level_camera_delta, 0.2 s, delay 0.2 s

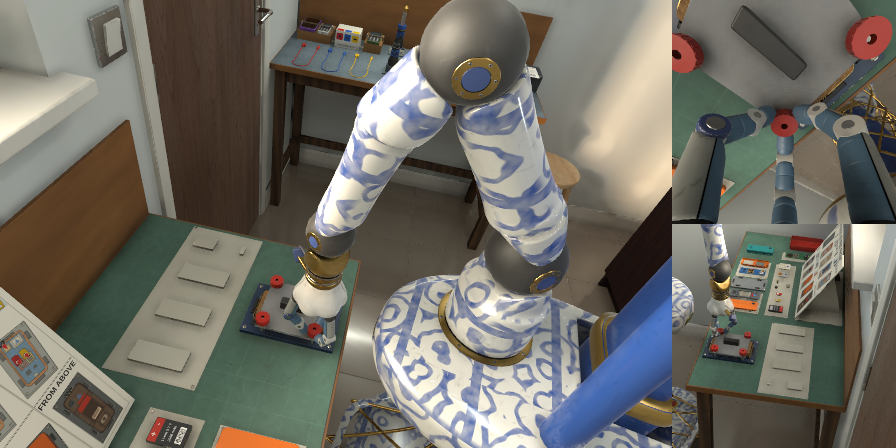R 48 691 474, 0 100 1, 100 0 -3, 20, tips 0 -17 146, 15 9 147, -15 10 146. Base. Camera 737, 9 66 74, 99 -13 0

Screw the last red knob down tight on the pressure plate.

R500500500500494500501t500499500i501501500m499501500 B500500500
